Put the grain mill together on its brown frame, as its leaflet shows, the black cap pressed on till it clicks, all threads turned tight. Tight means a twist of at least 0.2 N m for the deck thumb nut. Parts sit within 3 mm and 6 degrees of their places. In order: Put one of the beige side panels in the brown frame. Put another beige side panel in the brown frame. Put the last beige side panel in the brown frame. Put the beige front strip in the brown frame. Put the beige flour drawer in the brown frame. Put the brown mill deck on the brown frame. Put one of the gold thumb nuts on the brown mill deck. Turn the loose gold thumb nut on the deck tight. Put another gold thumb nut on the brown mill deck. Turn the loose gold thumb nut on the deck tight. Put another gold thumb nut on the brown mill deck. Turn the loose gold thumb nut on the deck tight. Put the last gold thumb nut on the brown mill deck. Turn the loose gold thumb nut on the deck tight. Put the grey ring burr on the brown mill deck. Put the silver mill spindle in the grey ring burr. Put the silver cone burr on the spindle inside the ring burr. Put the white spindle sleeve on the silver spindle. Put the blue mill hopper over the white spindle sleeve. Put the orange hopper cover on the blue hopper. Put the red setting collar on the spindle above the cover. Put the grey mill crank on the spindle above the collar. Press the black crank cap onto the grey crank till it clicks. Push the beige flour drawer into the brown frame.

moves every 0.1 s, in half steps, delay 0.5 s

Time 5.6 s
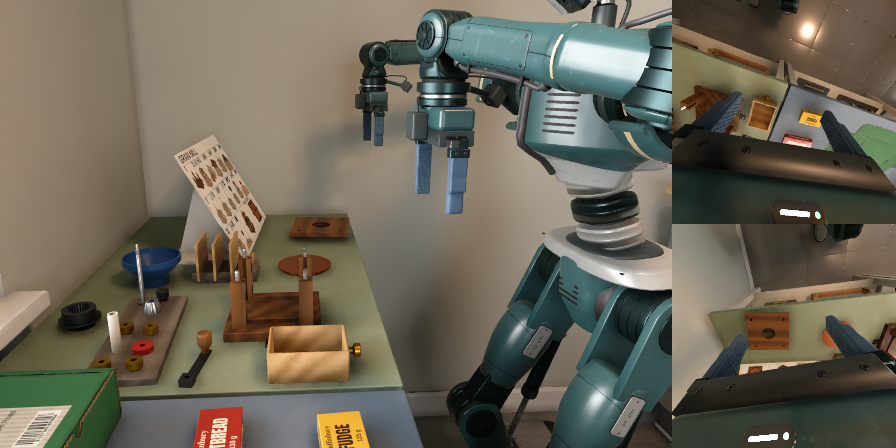C516 R524543592501600500518500402110e595486616 L535543428500600500517500401110e574500364

hold
B504498506
B514494520
B527489539
B537486553
B542484559
B539485555
B530488543
B517494525
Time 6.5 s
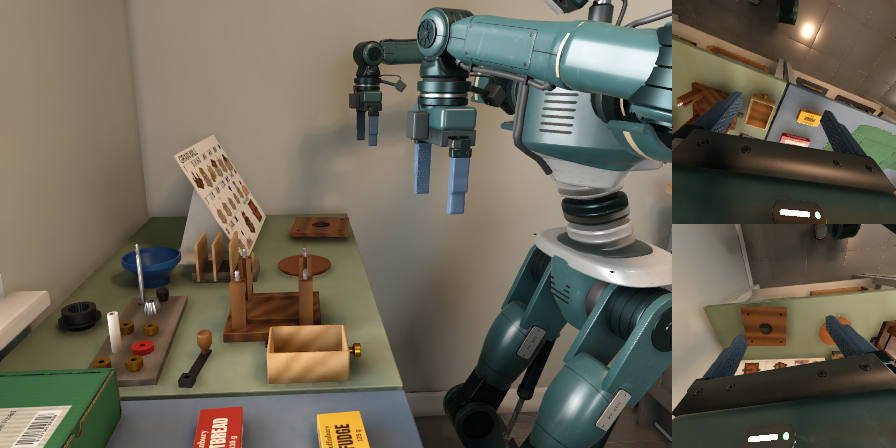C516 R513542588500600500523500403110e582486615 L533543424500600500523500403110e575500363

hold
hold
hold
hold
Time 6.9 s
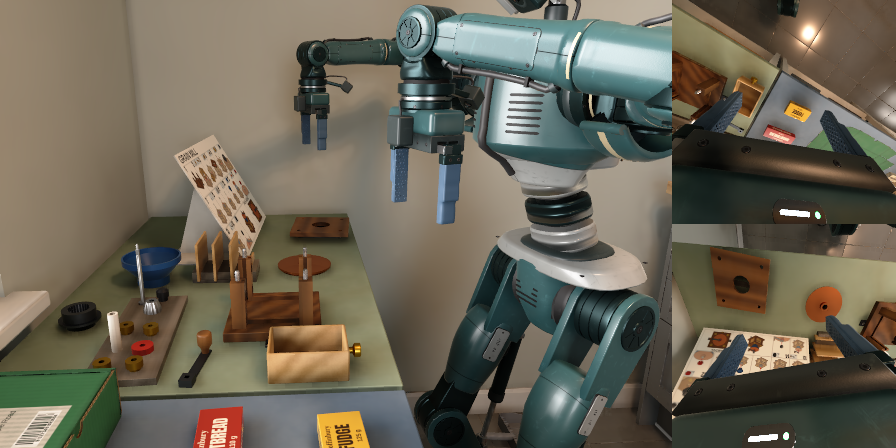C516 R479543571501600501539500408110e545486610 L525543413500600500539500408110e578500360

hold
hold
hold
hold
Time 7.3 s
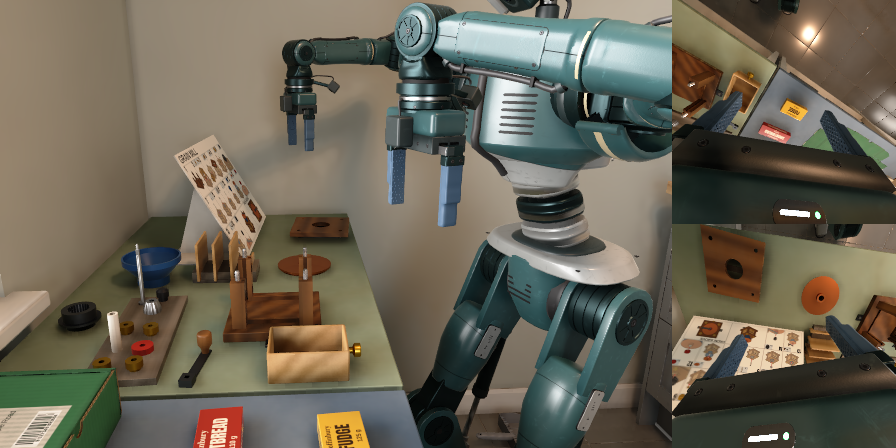C516 R479542571501600501540500408110e542486609 L526543413500600500539500408110e579500360

R494502499500500503500
R484506499500498507500
R473510497500496513500
R462512496497494517500
R452512493497492522500
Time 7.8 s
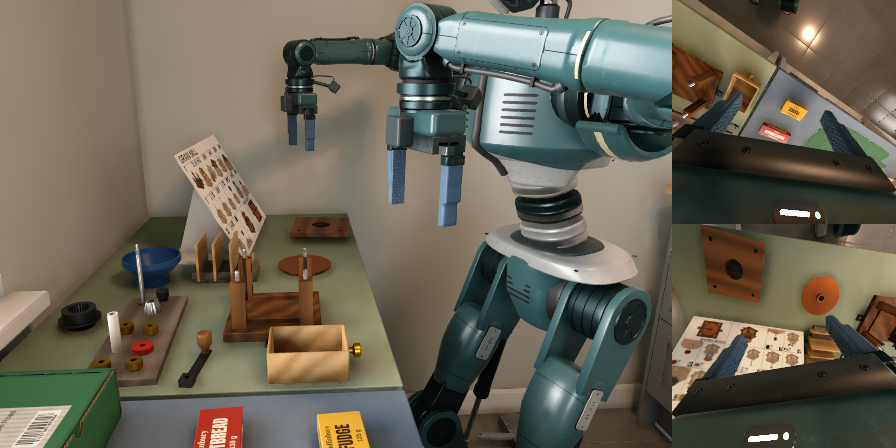C516 R479543571501600501540500408110e542486609 L526543413500600500539500408110e579500360

R443514490499488528500e492522503
R433514487499486533500e491528504
R423510483499482538500e486526501
R417504475499480543500e486524501
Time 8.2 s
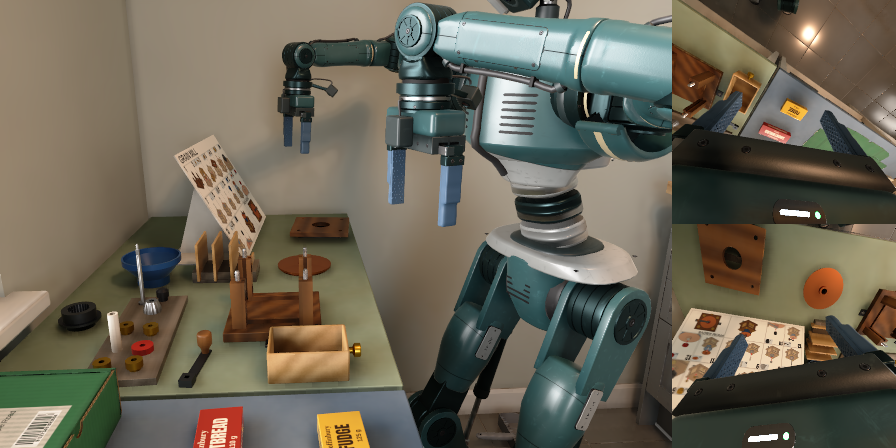C516 R472545570490600500543504410110e541487609 L526543413500600500539500408110e579500360

R413498467500476547500e486528501
R412492458500470550500e480530497
R412482445500464554500e479528495
R417472432503460558500e476530495
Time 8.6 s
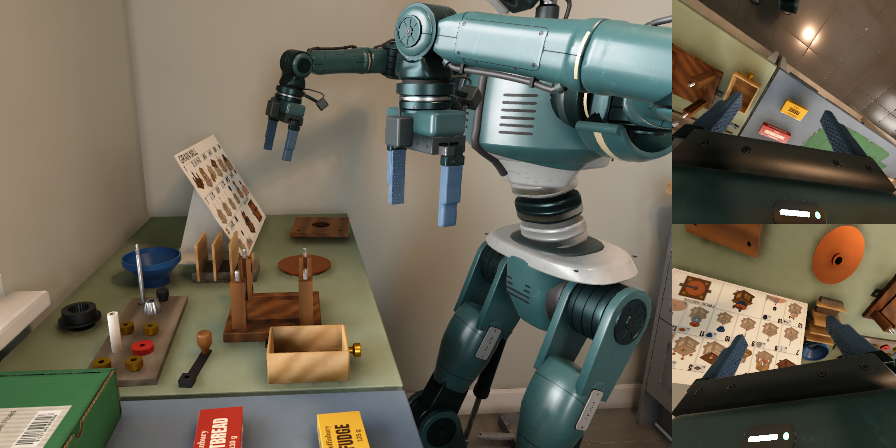C516 R459547568470595497549513414110e539492610 L526543413500600500539500408110e579500360

R427464417502456560500e474530492
R440454402505450564500e471528491
R455446389507444567500e470530487
R474436375511438572500e467532485
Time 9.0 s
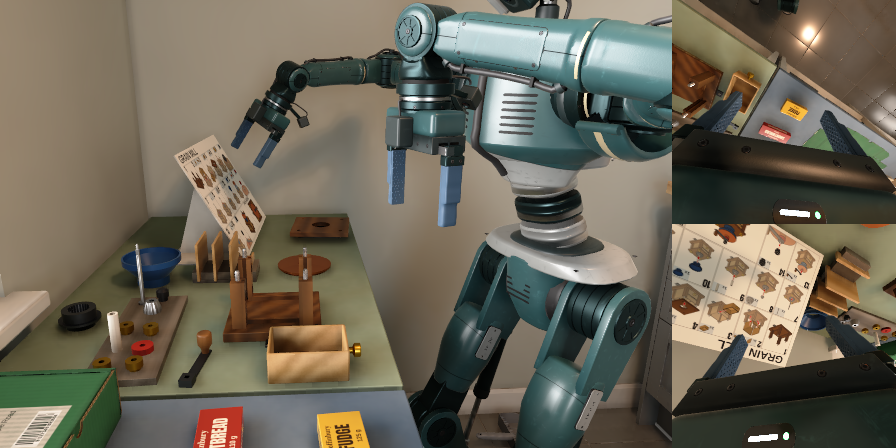C516 R440546559440579487559533426110e535498609 L526543413500600500539500408110e579500360

R499434364513434575500e461532481
R529438354516430575500e461526477 Le501498502
R547438358520428577500
R547436376523430582500
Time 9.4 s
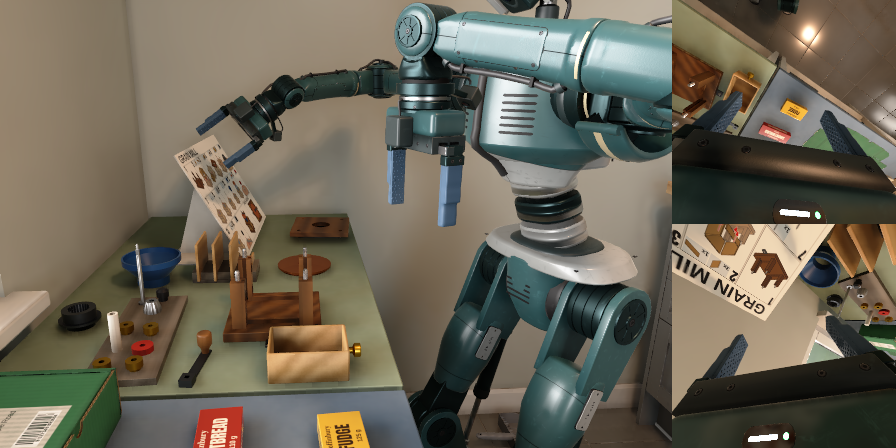C516 R426535536419542459558567454110e528505607 L526543413500600500539500408110e579500360

R550446393529434586500
R560466406536434585500e451494464
R571492418542434583500e453482463
R571514435547434580500e457478462
